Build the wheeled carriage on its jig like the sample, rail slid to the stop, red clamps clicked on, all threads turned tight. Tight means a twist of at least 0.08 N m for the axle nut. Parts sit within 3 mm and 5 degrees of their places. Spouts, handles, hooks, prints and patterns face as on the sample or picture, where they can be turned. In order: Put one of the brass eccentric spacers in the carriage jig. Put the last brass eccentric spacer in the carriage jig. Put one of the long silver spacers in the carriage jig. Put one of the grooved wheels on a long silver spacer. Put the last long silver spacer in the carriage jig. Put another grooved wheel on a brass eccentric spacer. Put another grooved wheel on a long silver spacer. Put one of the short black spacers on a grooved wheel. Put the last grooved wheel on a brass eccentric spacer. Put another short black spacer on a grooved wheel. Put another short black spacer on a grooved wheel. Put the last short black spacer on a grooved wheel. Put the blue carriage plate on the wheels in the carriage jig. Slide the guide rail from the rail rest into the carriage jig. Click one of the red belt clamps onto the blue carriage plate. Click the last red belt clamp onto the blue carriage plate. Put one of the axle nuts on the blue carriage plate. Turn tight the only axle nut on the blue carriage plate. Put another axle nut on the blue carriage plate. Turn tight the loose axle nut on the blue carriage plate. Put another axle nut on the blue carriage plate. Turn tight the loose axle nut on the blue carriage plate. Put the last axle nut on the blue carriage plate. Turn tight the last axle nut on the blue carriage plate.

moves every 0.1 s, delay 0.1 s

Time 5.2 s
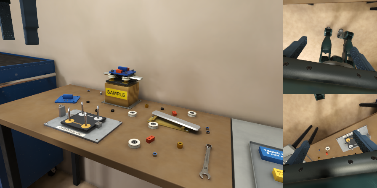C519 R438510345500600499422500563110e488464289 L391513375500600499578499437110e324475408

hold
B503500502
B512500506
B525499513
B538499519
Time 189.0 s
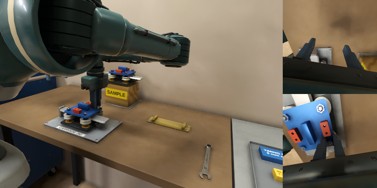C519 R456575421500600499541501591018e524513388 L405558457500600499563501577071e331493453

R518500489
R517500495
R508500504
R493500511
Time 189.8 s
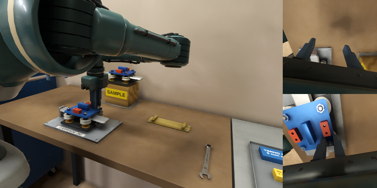C519 R456575421499600499541501591018e524513388 L405558457500600499563501577071e331493453

R518500489
R517500495
R508500505
R493500511
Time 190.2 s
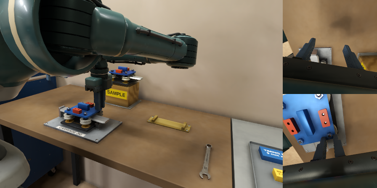C519 R461575418499600500541501591018e528513384 L406558457500600499564501577071e331493453

R483500510
R490500504
R502500497
R505500495
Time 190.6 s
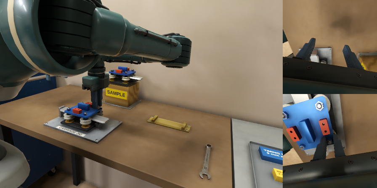C519 R458575421500600499541501591018e525513387 L405558457500600499563501577071e331493453

hold
hold
hold
R500500500500501500482
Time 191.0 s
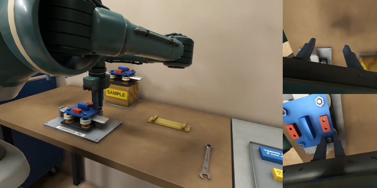C519 R459575420499600499541501591018e526513386 L405558457500600499563501577071e331493453

R500500500500504500500
R500500500500514500500
R500500500500523500500e500500500
R500500500500528500500
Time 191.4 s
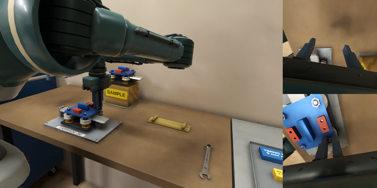C519 R459575420499600499553501585012e526513386 L406558457500600499563501577071e331493453

R500500500500527500500
R500500500500521500500
R500500500500497500500
hold
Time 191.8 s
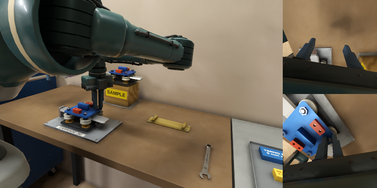C519 R459575420499600499576501565013e526514386 L406558457500600499563501577071e331493453

hold
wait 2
R500500500500500500510
R500500500500501500508
hold
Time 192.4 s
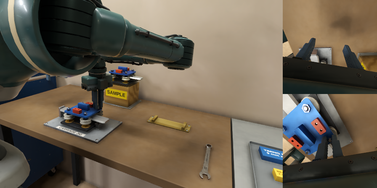C519 R459575420499600499570501572013e526514386 L406558457500600499563501577071e331493453

R500500500500500500500
hold
hold
R501489500
R504478499500499500540
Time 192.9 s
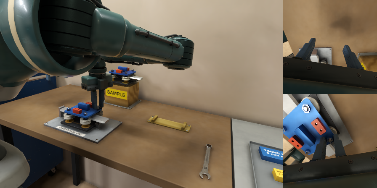C519 R459575420499600499570501572020e526514386 L406558457500600499563501577071e331493453

R513474496500494500540
R524478492500489500540
R534484489500485500540
R539488488500482500500
